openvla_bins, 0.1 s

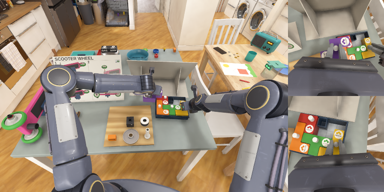R 249 61 860, -13 12 98, 97 -17 16, 16. L 52 -27 811, 20 11 97, 94 25 -22, 16. Base. Head 13 47. Camera 733, 0 -68 -73

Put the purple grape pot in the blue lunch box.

128 128 128 128 128 128 71 128 128 128 128 128 128 0 128 128 128 128 128
